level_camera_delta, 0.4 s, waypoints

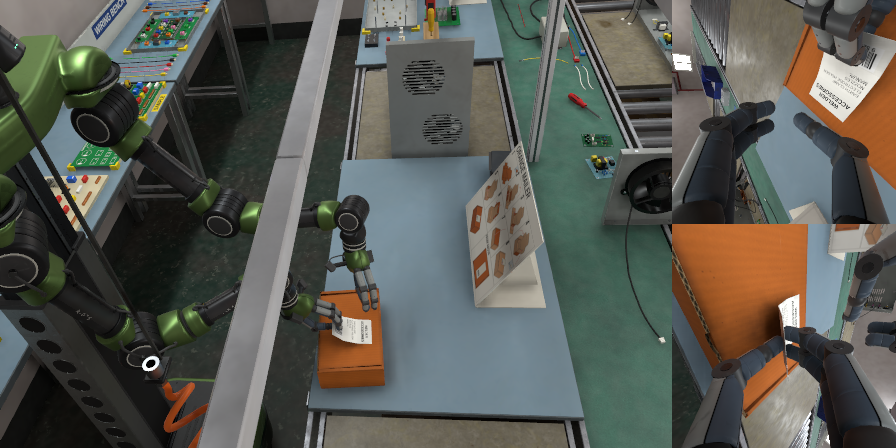R -135 1221 907, 76 65 -4, 65 -76 2, 0, tips 0 -7 144, 12 6 146, -12 5 146. L -48 1161 917, 16 63 -76, -25 77 59, 20, tips 0 19 145, 12 -18 146, -12 -18 146. Base. Camera 1342, -8 69 72, 99 11 0

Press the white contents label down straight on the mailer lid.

R497510500500500520500t500508497i500491495m500491496 L489559484500499500499t500500500i500500500m500500500 B500500500
